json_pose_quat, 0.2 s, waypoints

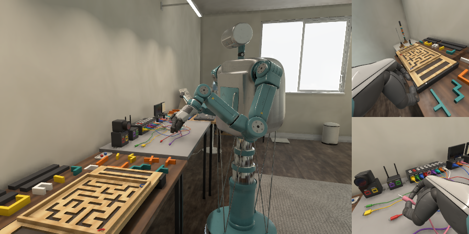R 388 -298 116, 74 27 -62, 34 -94 -1, 1, tips 18 35 106, 19 55 108, 6 46 62. L 540 238 189, 32 -27 -91, -65 -76 0, 10, tips 17 -29 106, 17 -65 108, 7 -44 74. Base. Camera 845 1175 436, -31 -93 -18, -95 32 0
{"right": {"position": [0.388, -0.298, 0.116], "rotation": [0.080, -0.885, -0.154, -0.431], "gripper": 0.001, "thumb": [0.018, 0.035, 0.106], "index": [0.019, 0.055, 0.108], "middle": [0.006, 0.046, 0.062]}, "left": {"position": [0.540, 0.238, 0.189], "rotation": [0.075, 0.917, -0.336, 0.204], "gripper": 0.010, "thumb": [0.017, -0.029, 0.106], "index": [0.017, -0.065, 0.108], "middle": [0.007, -0.044, 0.074]}, "base": [0.000, 0.000, 0.000]}

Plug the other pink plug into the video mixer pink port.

{"right": {"position": [0.391, -0.327, 0.117], "rotation": [0.045, -0.899, -0.080, -0.428], "gripper": 0.000, "thumb": [0.020, 0.044, 0.102], "index": [0.021, 0.046, 0.102], "middle": [0.006, 0.045, 0.061]}, "left": {"position": [0.539, 0.238, 0.190], "thumb": [0.017, -0.030, 0.106], "index": [0.017, -0.064, 0.108]}}
